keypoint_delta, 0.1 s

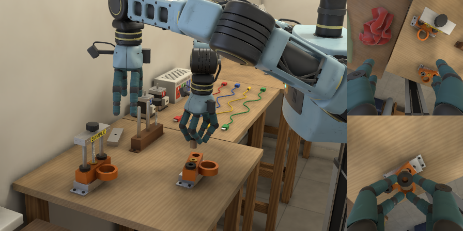R 89 508 1161, -1 100 0, 81 1 59, 24, tips 19 -20 131, 19 20 131, -19 9 128, -19 -9 128. L -92 346 991, 0 100 0, 3 0 100, 112, tips 19 66 131, 19 -66 131, -19 -66 131, -19 66 131. Base. Camera 1477, 1 36 93, 100 -4 0

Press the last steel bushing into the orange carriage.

R507516497514501510490500491t500506498i500491497m500503501r500497501 L499500500501501501501501501 B500500500
